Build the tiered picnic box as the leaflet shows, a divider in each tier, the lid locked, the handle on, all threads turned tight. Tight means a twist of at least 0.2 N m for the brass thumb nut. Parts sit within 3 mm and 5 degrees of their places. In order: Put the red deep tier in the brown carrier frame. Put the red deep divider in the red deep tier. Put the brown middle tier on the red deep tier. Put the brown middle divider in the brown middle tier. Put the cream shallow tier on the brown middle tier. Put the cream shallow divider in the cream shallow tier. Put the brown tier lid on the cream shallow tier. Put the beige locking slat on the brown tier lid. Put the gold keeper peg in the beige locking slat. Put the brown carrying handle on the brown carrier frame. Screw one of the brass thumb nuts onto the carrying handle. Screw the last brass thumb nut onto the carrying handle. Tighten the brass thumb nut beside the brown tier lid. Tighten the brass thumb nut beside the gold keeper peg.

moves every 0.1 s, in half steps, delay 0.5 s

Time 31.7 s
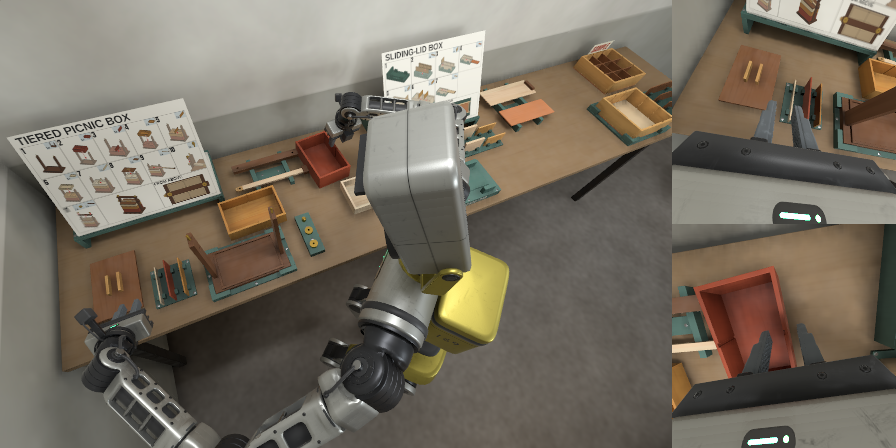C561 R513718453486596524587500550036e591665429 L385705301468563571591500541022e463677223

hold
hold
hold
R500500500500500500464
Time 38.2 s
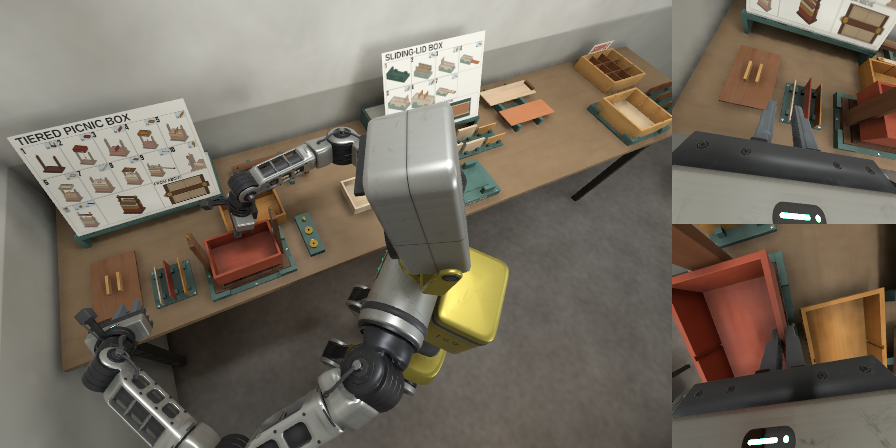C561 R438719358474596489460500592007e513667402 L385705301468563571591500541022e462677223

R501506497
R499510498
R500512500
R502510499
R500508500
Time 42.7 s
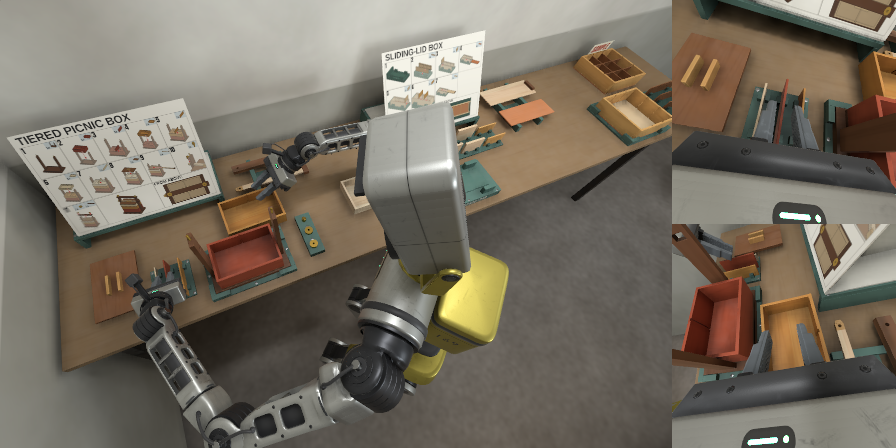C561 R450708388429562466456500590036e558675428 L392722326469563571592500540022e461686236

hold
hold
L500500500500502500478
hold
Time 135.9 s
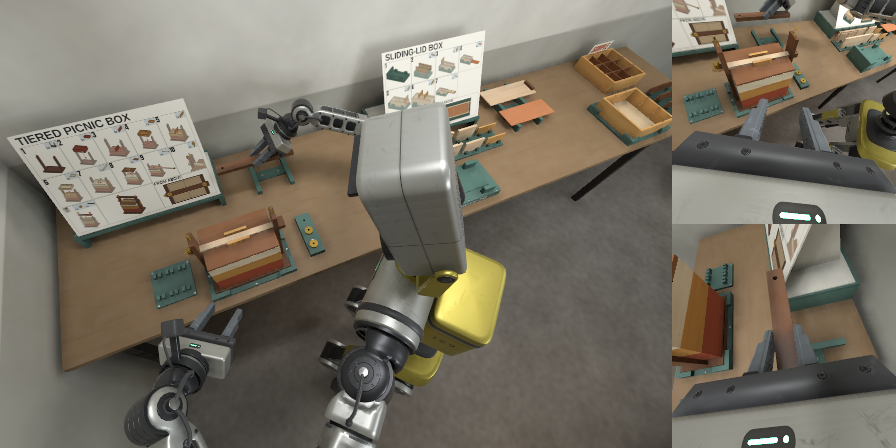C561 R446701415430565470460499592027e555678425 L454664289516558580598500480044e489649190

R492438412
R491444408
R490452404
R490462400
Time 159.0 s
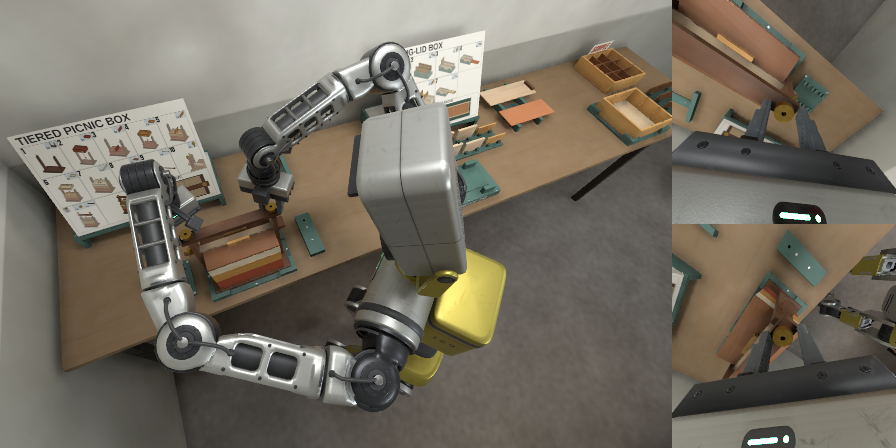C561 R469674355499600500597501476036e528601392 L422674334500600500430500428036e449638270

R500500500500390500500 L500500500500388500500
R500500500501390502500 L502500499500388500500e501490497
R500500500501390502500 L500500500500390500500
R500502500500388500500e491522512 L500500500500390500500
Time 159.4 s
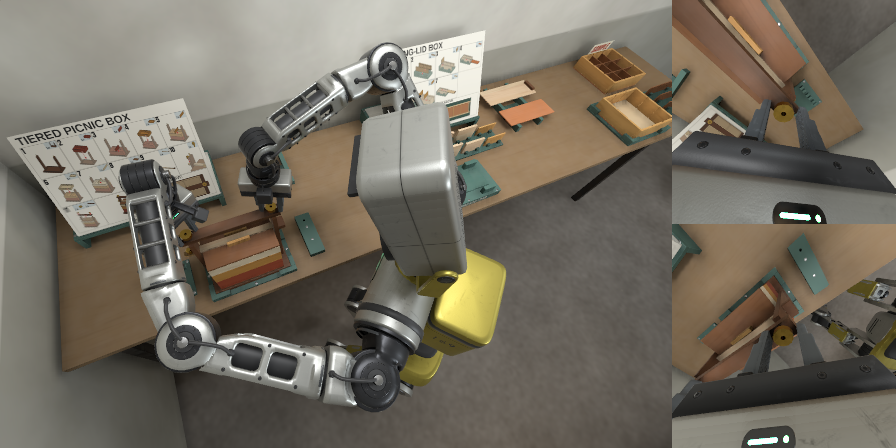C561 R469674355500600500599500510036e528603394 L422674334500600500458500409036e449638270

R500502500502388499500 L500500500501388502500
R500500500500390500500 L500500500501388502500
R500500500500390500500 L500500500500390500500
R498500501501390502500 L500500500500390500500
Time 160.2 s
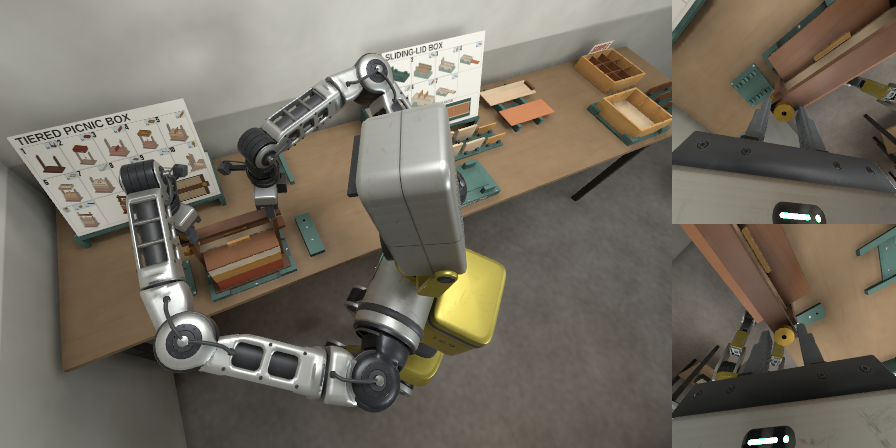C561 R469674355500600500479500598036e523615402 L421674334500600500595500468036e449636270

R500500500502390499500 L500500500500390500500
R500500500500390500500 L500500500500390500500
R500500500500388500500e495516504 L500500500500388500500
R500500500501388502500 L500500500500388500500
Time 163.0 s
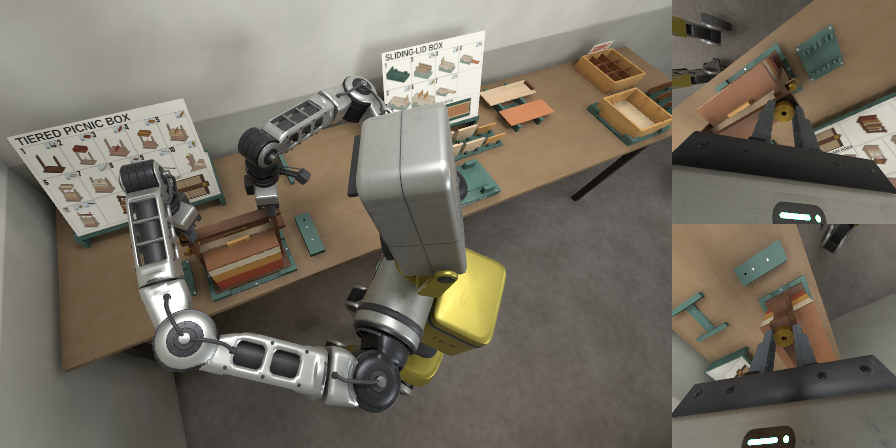C561 R469675355499600500516500401025e518632407 L422674334500600500407500536025e450633269

R501500502498604501500e509478497 L500500500500604500500
R501500502500604500500 L500500500500604500500
R501500502500606500500 L500500500500604500500
R501500502500606500500 L500500500500604500500
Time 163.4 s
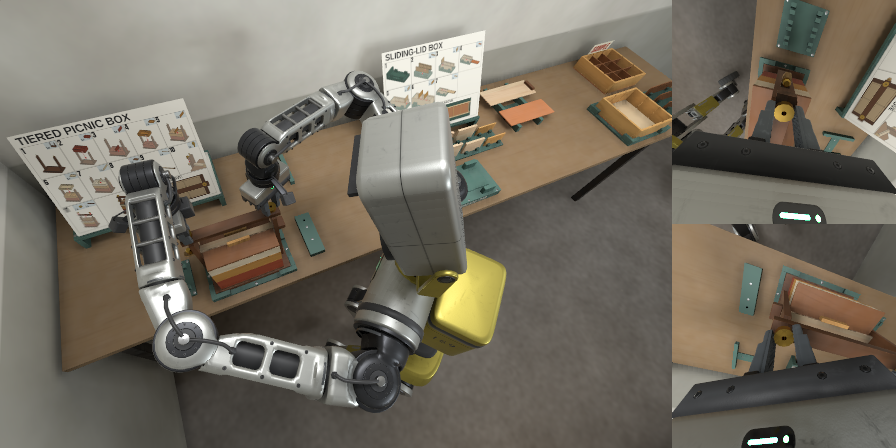C561 R469675355499600500434500425025e519628406 L422674334500600500468500595025e450634269

R503500501499604498500 L500500500500602500500
R503500501499604498500e508476493 L500500500500602500500
R503500501499606498500 L500500500500604500500
R503500501500606500500 L500500500500604500500
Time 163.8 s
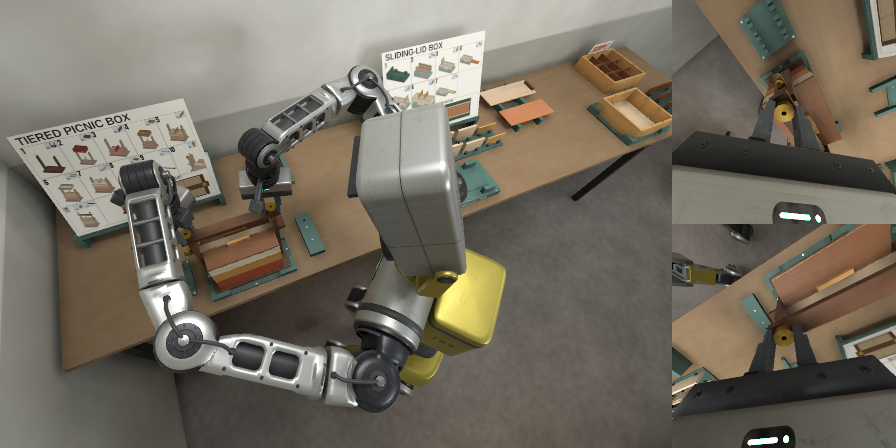C561 R469675355499600500400499494025e520624405 L422674334500600500543500590025e450635269

R503500501500604500500 L500500500500602500500
R503500501499604498500e509474488 L500500500500602500500
R503500501499606498500 L500500500500604500500
R502500499499606498500 L500500500500604500500
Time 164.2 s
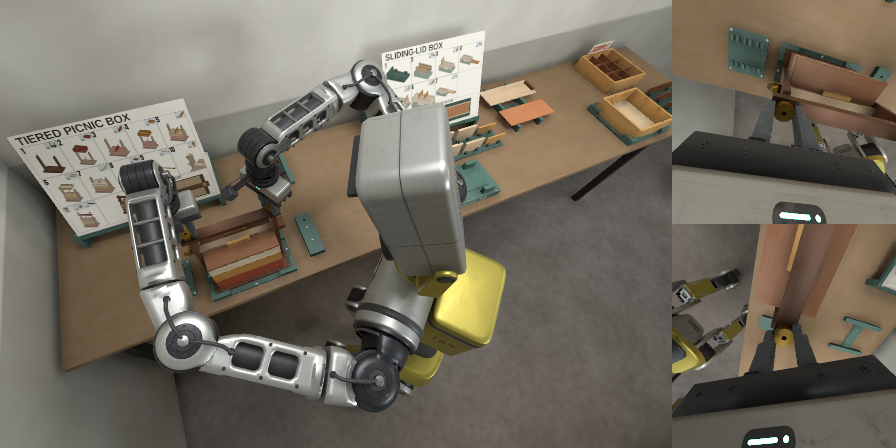C561 R469675355499600500426500567025e522620404 L422674334500600500594500534025e450636270

R502500499499604498500 L500500500500604500500
R502500499499604498500 L500500500500604500500
R502500499500604500500e510470482 L500500500500602500500
R502500499500606500500 L500500500500602500500
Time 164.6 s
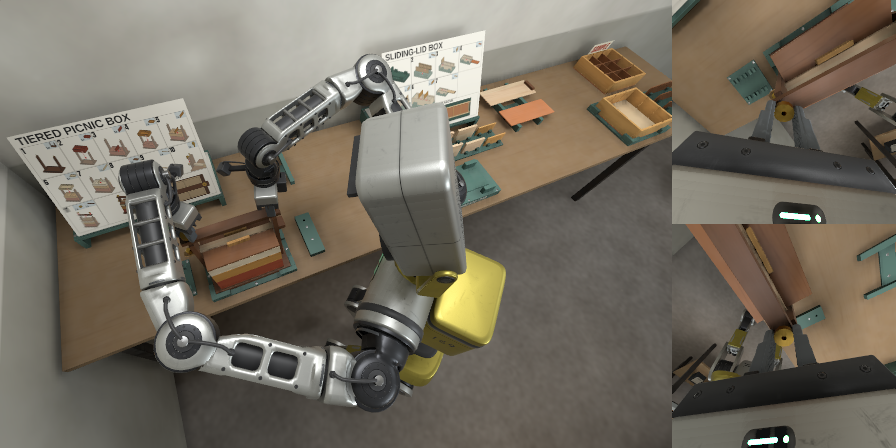C561 R469675355499600500495500600025e523615402 L421675334500600500591500458025e449637270

R502500499499606498500 L500500500500604500500
R502500499499604498500 L500500500500604500500
R502500499500604500500 L500500500500602500500
R502500499500598500500 L500500500500596500500
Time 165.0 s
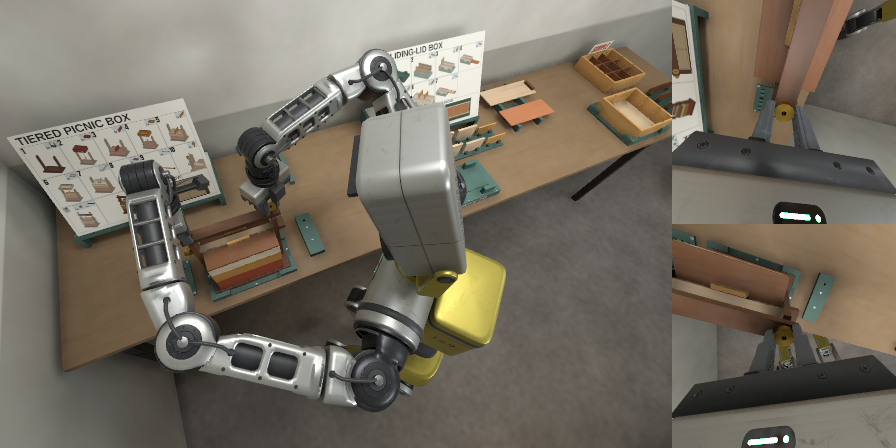C561 R469675355500600499568501573025e525610399 L421675334500600500535500406025e449637270

R502500499499560498500 L500500500500560500500
R502500499499522498500 L500500500500522500500
R502500499500504500500
Re502494495
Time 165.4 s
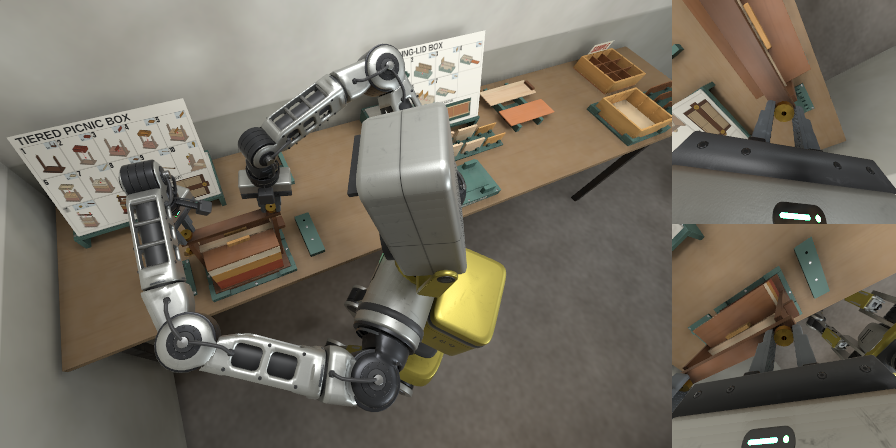C561 R469675355499600500600501503025e527604395 L421675334500600500459500409025e449638270

hold
hold
R502500499500498500511 L500500500500500500511
hold
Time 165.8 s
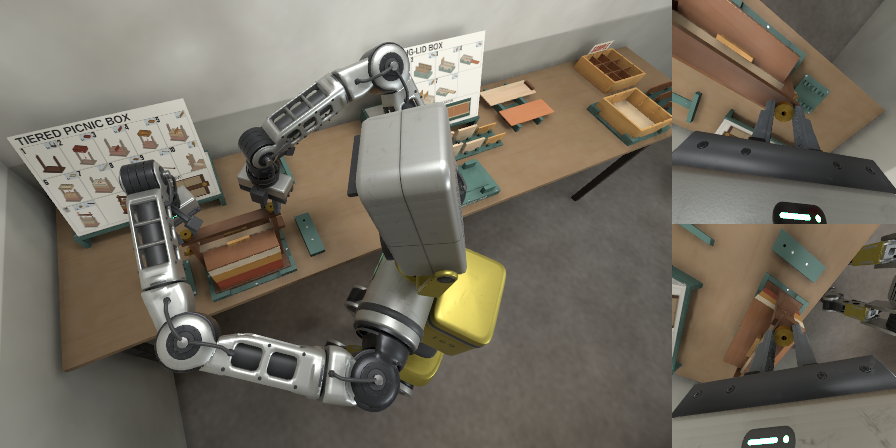C561 R469675355499600500594500466025e528601392 L421675334500600500429500429025e449638270

R500498500500492500500 L500500500500492500500
R498500501500454500500 L500500500500456500500
R498500501500412500500 L500500500500418500500
R500500500500392500500 L500498500500402500500
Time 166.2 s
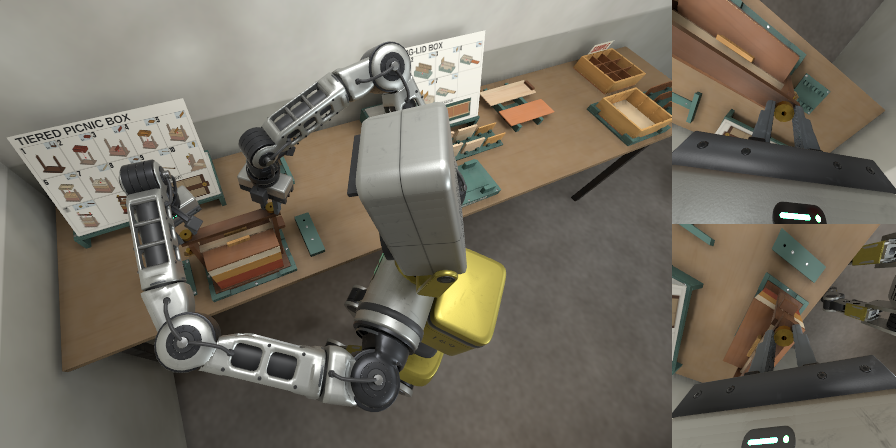C561 R469675355499600500594501466030e529600391 L421675334500600500429500429030e449638270

R500500500500390500500 L500498500500398500500
R500500500500390500500 L500500500500396500500
R500500500501388502500 L500502500500398500500
R500500500501388502500e492522513 L500500500500398500500
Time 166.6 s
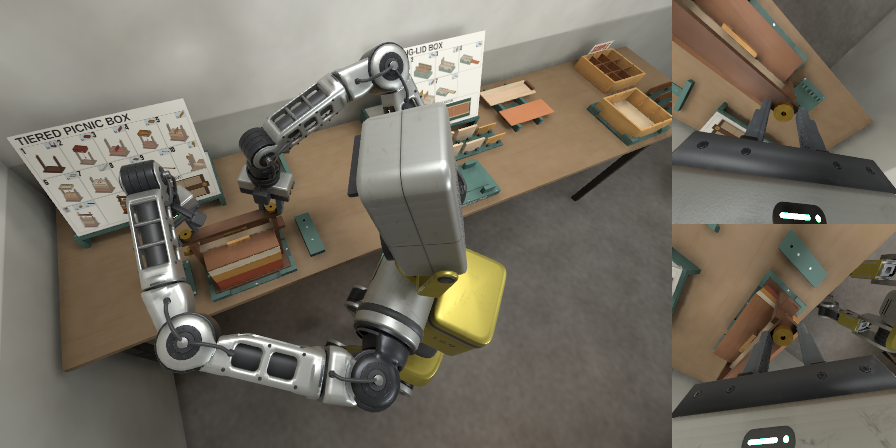C561 R469675355499600500598501480036e528601392 L421675334500600500440500420036e449638270

R500500500502390499500 L500500500500396500500e502488499
R500500500502390499500 L500500500500396500500
R500500500500390500500 L500500500500398500500
R501502502500390500500 L500500500500398500500
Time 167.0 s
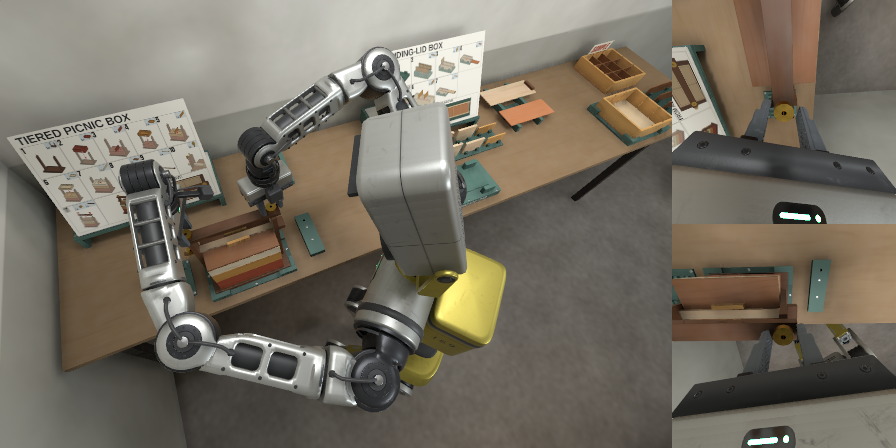C561 R469675355500600499575501567036e526608398 L421674334500600500521500402036e449638270

R500500500501390502500 L500500500501398502500
R499500498500388500500e494520508 L500500500501398502500
R500500500500388500500 L500500500500396500500
R498500501500390500500 L500500500500396500500
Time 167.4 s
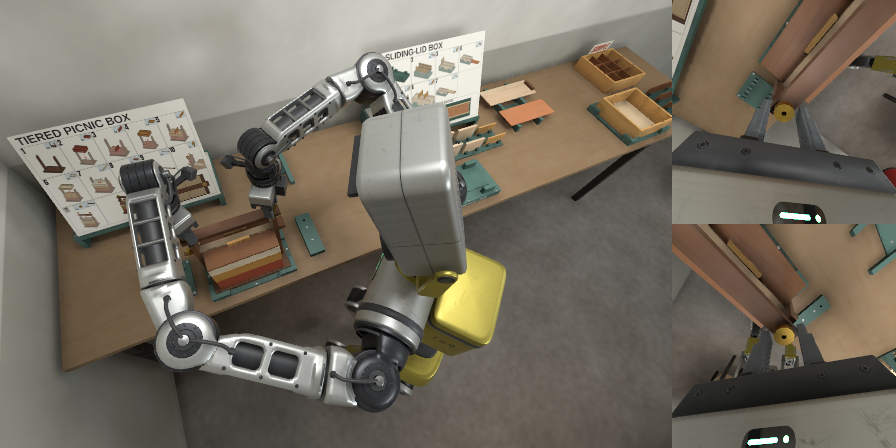C561 R469675355500600500500500600036e524613401 L422675334500600499583499445036e450636270

R500500500500390500500 L500500500500398500500
R500500500500390500500e496518508 L500500500500398500500
R500502500500390500500 L500500500500396500500
R500500500500388500500 L500500500500398500500
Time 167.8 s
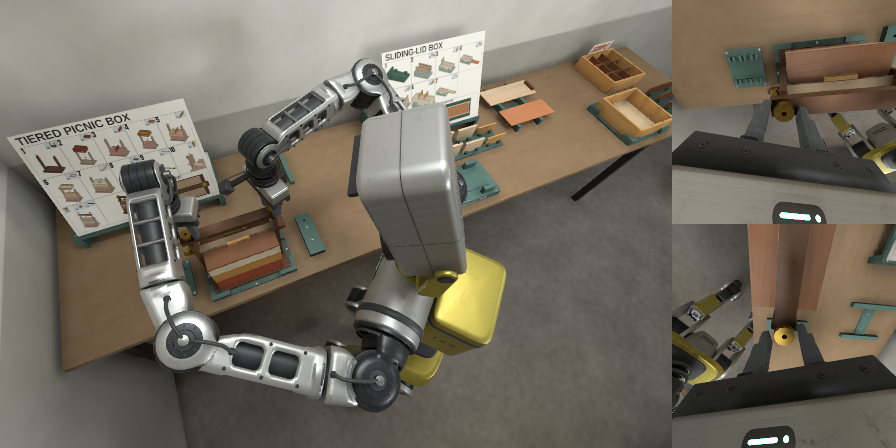C561 R469675355500600500426500567036e522619404 L421674334500600500598500519036e450635270

R500500500500388500500 L500500500500398500500
R500500500501390502500e497512503 L500500500500396500500
R500500500501390502500 L500500500500396500500
R500500500502390499500 L500500500500398500500
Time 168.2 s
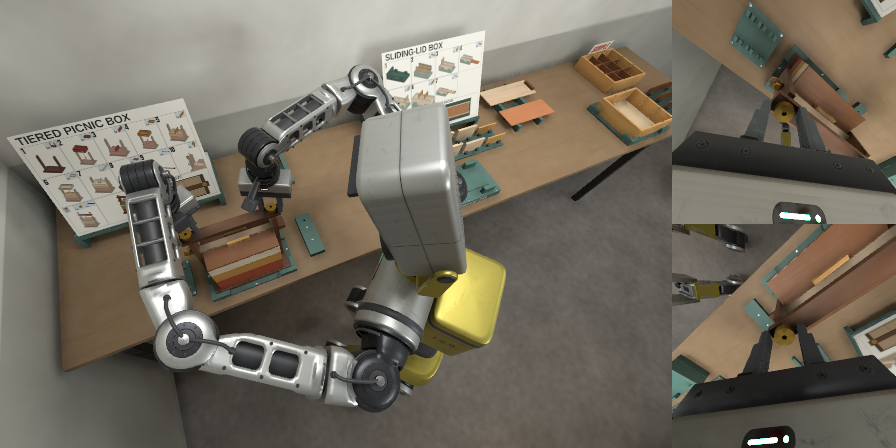C561 R469674355499600500400499490036e521624405 L421674334500600500557500582036e450635270

R500502500502388499500 L500500500500398500500
R500502500500388500500 L500500500500398500500
R500500500500398500500 L500500500500404500500
R500500500500436500500 L500500500500440500500
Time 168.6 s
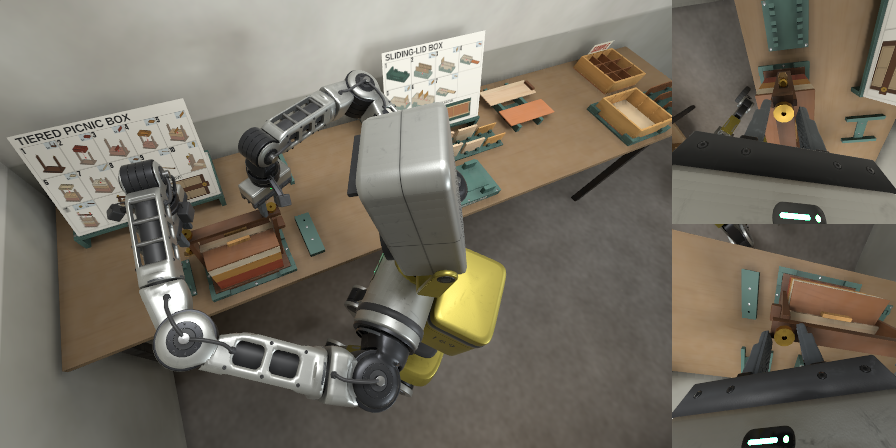C561 R469675355499600499440499420036e519628406 L421675334500600500483500598036e450634269

hold
R500502500500496500500 L500502500500498500500
L500502500500500500500
R500500500500500500464 L500500500500500500464
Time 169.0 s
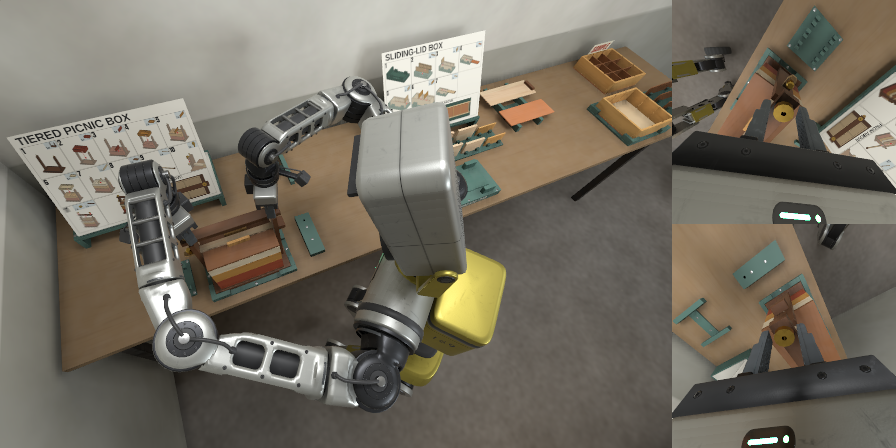C561 R469675355500600499519499402036e518632407 L421675334500600500419500559036e450633269

hold
hold
hold
R500500500500524500500e504488499 L500500500500524500500
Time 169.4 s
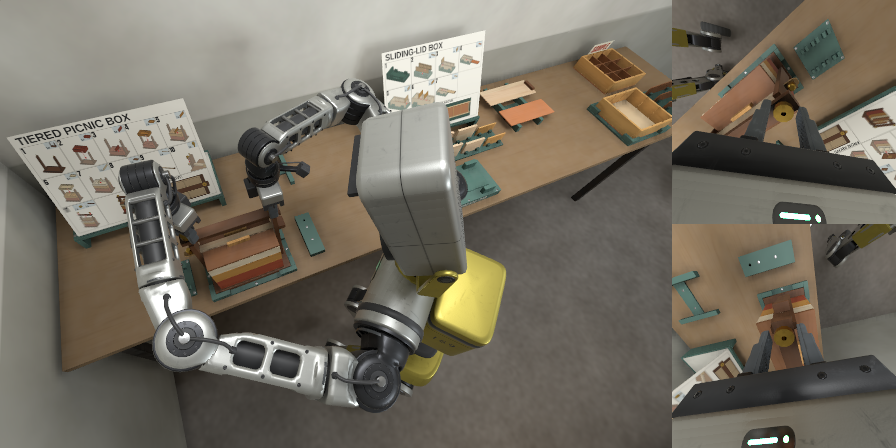C561 R469675355500600499538500408036e517634407 L421675334500600500410500544036e450633269

R500500500500566500500 L500500500500564500500
R500500500500596500500 L500500500500592500500
R500500500500604500500 L500500500500602500500
R500500500500604500500 L500500500500602500500
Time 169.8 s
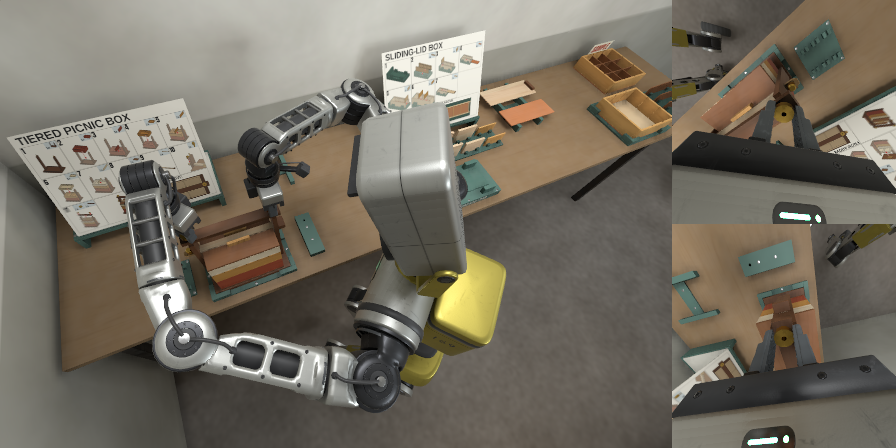C561 R469675355500600499538500408025e517634407 L421675334500600500410500544025e450633269

R500500500500606500500e506480498 L500500500500602500500
R501500502500606500500 L500500500500604500500
R501500502500604500500 L500500500500604500500
R501500502500604500500 L500500500500602500500
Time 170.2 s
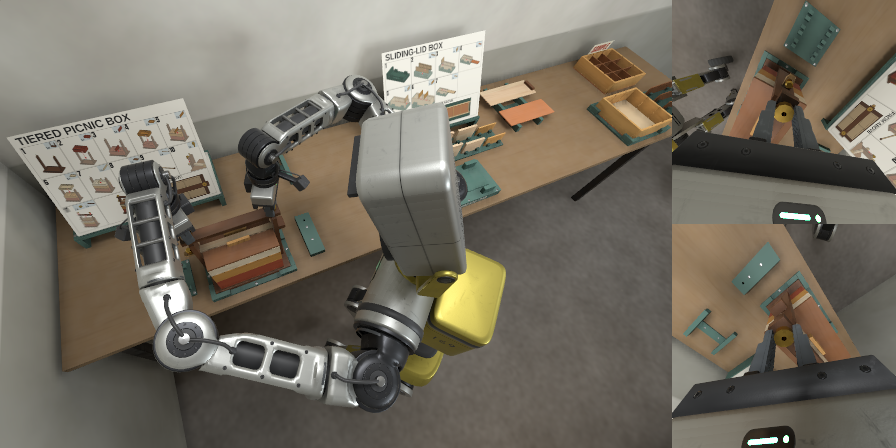C561 R469675355499600500487500401025e518631407 L421675334500600500443500582024e450634269

R501500502498606501500e507480495 L500500500500602500500
R501500502498606501500 L500500500500602500500
R501498502500606500500 L500500500500604500500
R503498501499604498500 L500498500500604500500
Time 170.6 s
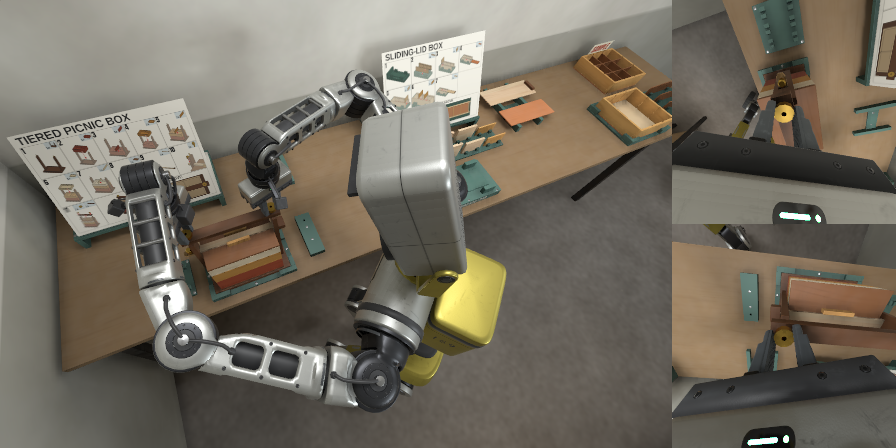C561 R469675355499600500420500440025e519627406 L421675334500600500517500599024e450635269

R503498501499604498500e508476493 L500498500500602500500
R503498501499606498500 L500498500500602500500
R503498501500606500500 L500498500500602500500
R503498501500604500500 L500498500500604500500
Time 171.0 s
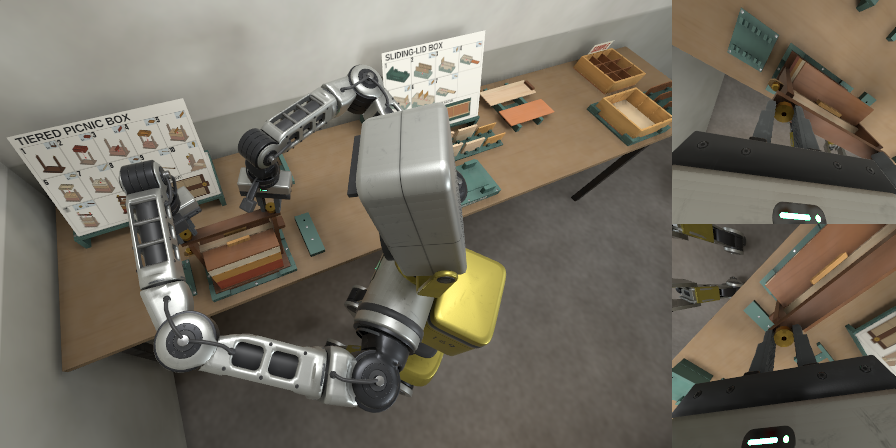C561 R469675355499600500401499515025e521624405 L421675334500600500581500559024e450636270

R503498501499604498500e509474488 L500498500500604500500
R503498501499606498500 L500498500500602500500
R503498501499606498500 L500498500500602500500
R502498499500604500500 L500498500500604500500
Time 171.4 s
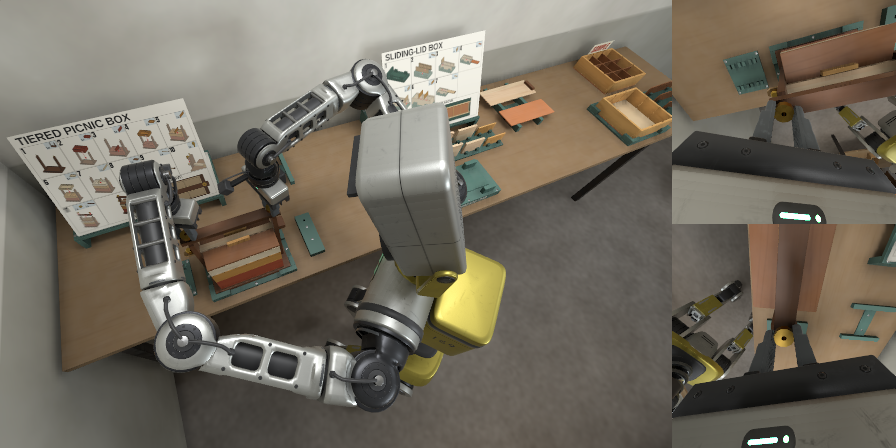C561 R469675355500600500433500574025e522619404 L421675334500600500600500495024e449637270

R502498499500604500500 L500498500500604500500
R502498499499604498500e509470482 L499498498500602500500
R502498499499604498500 L500498500500602500500
R502498499500606500500 L500498500500602500500
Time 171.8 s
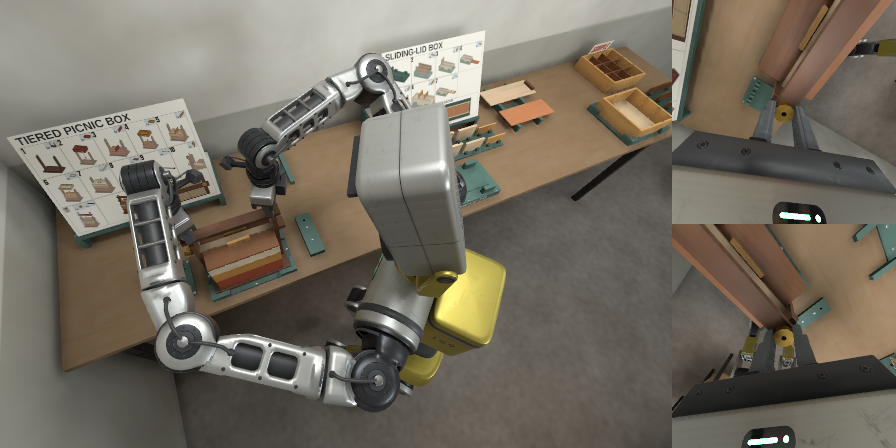C561 R469675355500600499516501599025e524614402 L422675334500600500561500421024e449637270

R502498499500606500500 L500498500500604500500
R502498499499604498500 L500498500500580500500
R502498499499604498500 L500498500500538500500
R502498499500582500500e510476473 L500498500500510500500
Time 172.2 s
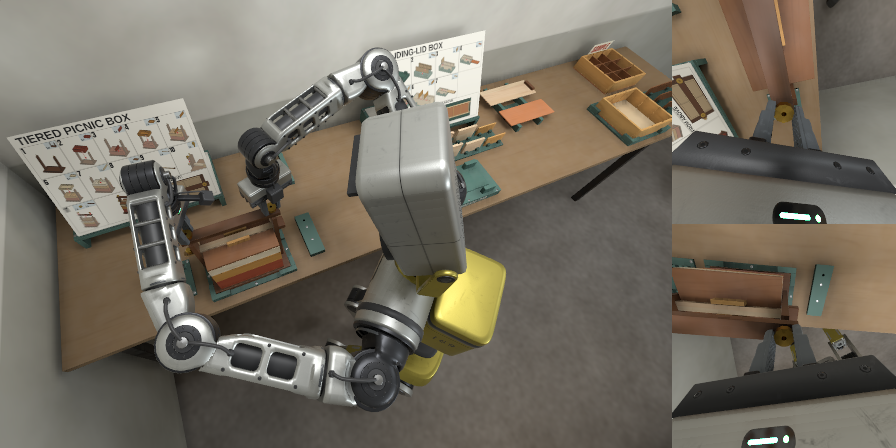C561 R469675355500600499581501558025e525609399 L422675334500600500488500401024e449638270

R502498499500540500500
hold
hold
R500498500500498500512 L500498500500500500512
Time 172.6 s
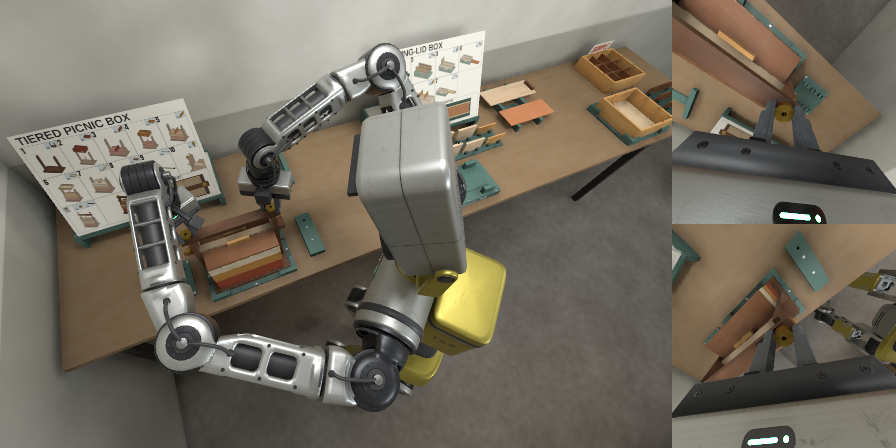C561 R469675355500600499599500483025e527603394 L421675334500600500431500428024e449638270

hold
hold
hold
R500500500500492500500 L500502500500492500500
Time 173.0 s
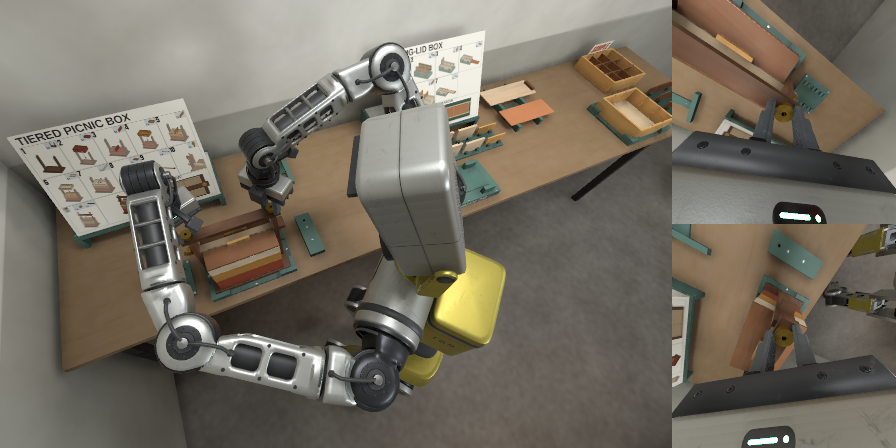C561 R469675355499600499590500457024e529600391 L422675334500600500429500429024e449639270

R500500500500454500500 L500500500500454500500
R500502500500412500500 L499500498500412500500
R501500502500394500500 L500500500500392500500
R500500500502390499500 L500500500500388500500
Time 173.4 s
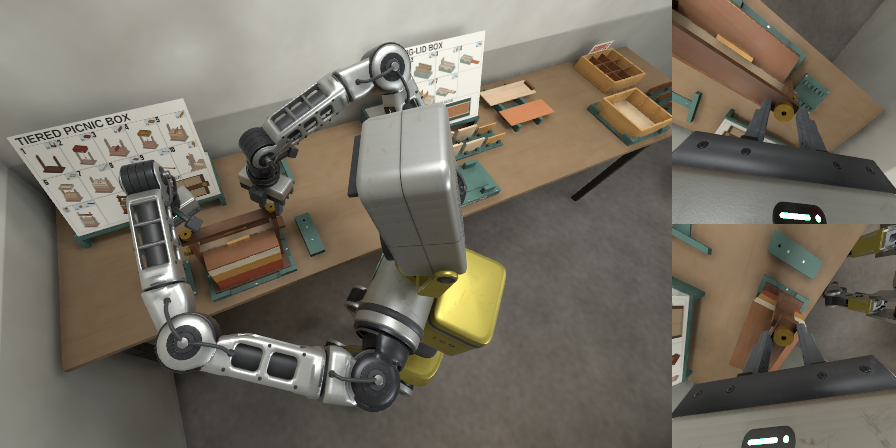C561 R469675355499600500590500457036e529600391 L421675334500600500429500429036e449638270

R500500500501390502500 L500500500500390500500e501490502
R500500500500390500500 L500500500500390500500
R500500500500390500500e493522515 L500500500500388500500
R500500500501388502500 L500500500502388499500
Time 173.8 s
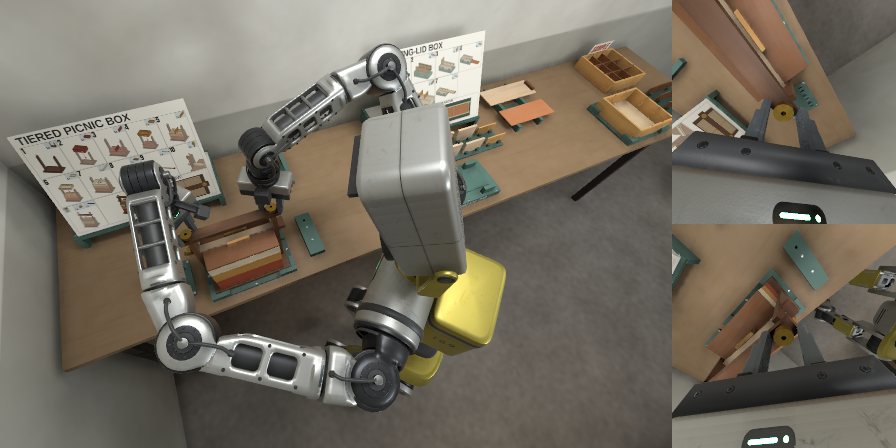C561 R469675355500600499600500500036e527603394 L421675334500600500467500406036e449638270

R502500499501388502500 L500500500500390500500
R500500500502390499500 L500500500500390500500
R500500500502390499500 L500500500500390500500
R500502500500390500500 L499500498500388500500
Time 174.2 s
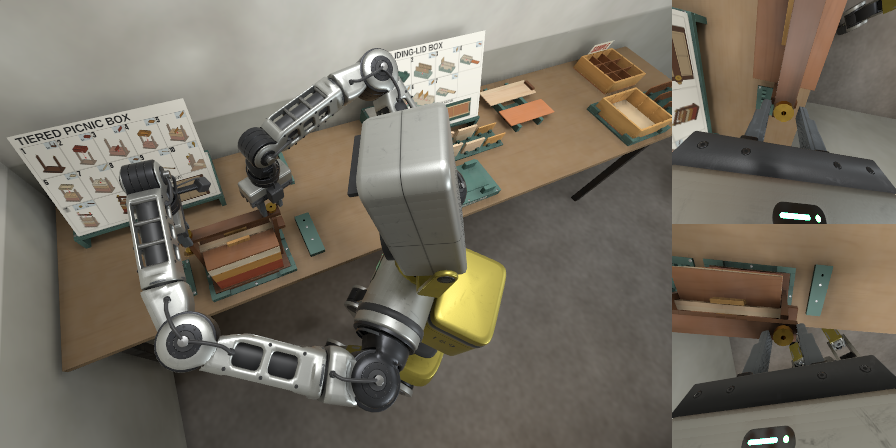C561 R469675355500600499575500567036e525610399 L421675334500600500538500408036e449637270

R500502500500390500500e494520508 L500500500500388500500
R500500500500388500500 L501500502500390500500
R499498498500388500500 L500500500500390500500
R500500500500390500500 L500500500500390500500
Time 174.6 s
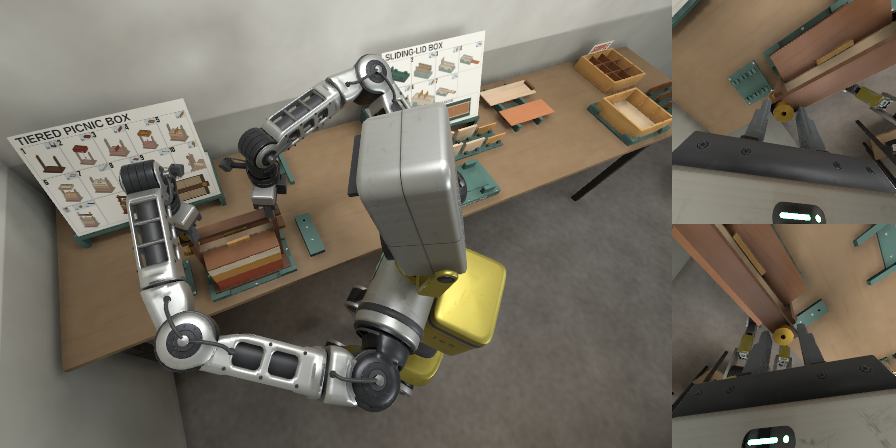C561 R469675355500600500490500599036e523615402 L421675334500600500597500477036e449636270

R501500502500390500500e496518508 L500500500500388500500
R500500500500390500500 L500500500500388500500
R500500500501390502500 L500500500500390500500
R500502500500388500500 L500500500500390500500
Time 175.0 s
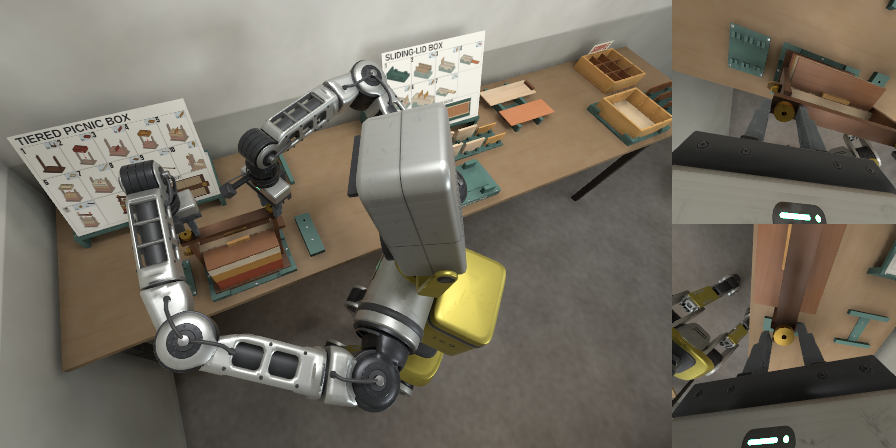C561 R469675355500600500419500559036e522620404 L421675334500600500583500556036e449636270

R500500500500388500500e494514502 L500500500500388500500
R499500498500390500500 L500500500500388500500
R500500500503390501500 L502500499500390500500
R500500500503388501500 L500500500500390500500e504486499
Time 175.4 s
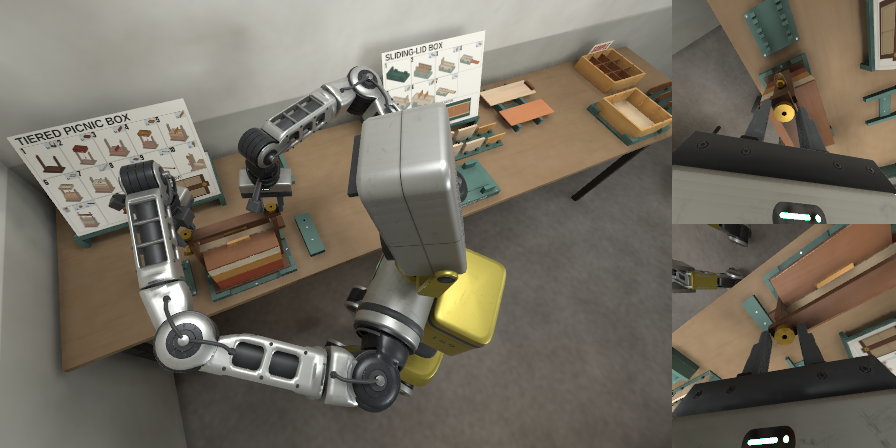C561 R469675355500600500402500480036e520625406 L421675334500600500513500599036e450635269

R500500500500388500500 L500498500500390500500
R500500500500398500500 L500498500500396500500
R500502500500436500500 L500502500499436498500
R500502500 L500502500499478498500
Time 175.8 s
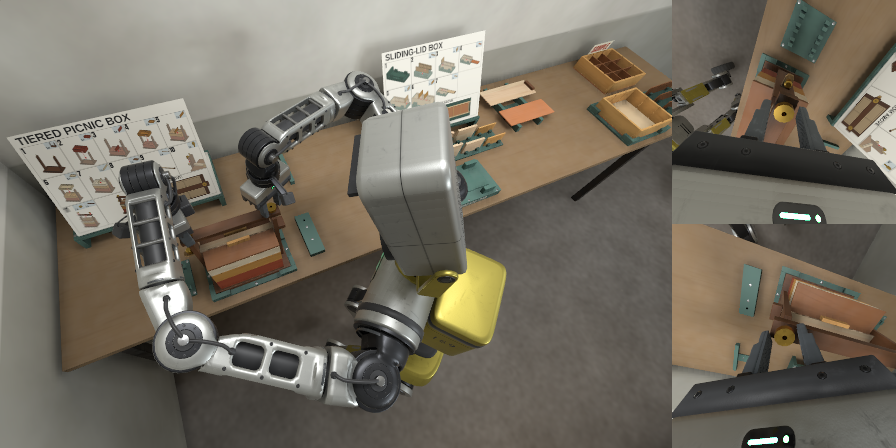C561 R469675355499600500449499414036e519629406 L421675334500600500435500576036e450634269

hold
hold
R500500500500500500464 L500500500500500500464
hold
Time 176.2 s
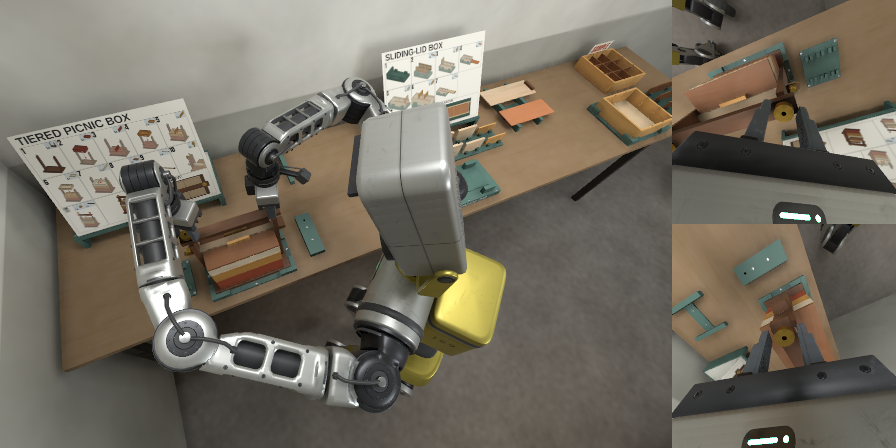C561 R469675355499600499524500403036e518633407 L421675334500600500400500510036e450632269

hold
hold
R500500500500508500500 L500500500500508500500
R500500500500544500500e504488499 L500500500500546500500
R500500500500582500500 L500500500500588500500
